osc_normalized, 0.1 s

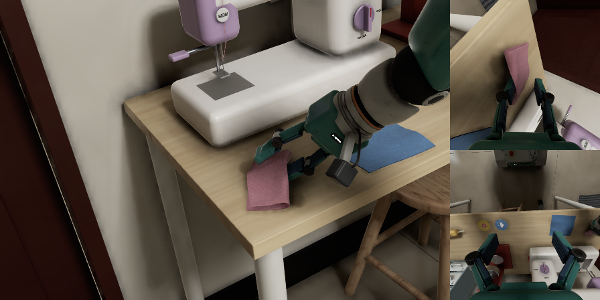R 550 24 989, 0 0 -100, 0 100 0, 96. L 669 382 782, 58 53 -62, 35 53 78, 37. Camera 134 689 1214, 77 -33 -54, -47 -87 -13

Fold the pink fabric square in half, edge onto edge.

[0.000, 0.000, 0.000, 0.000, 0.000, 0.000, -1.00, -0.002, 0.000, 0.010, -0.100, 0.062, 0.002, -0.11]
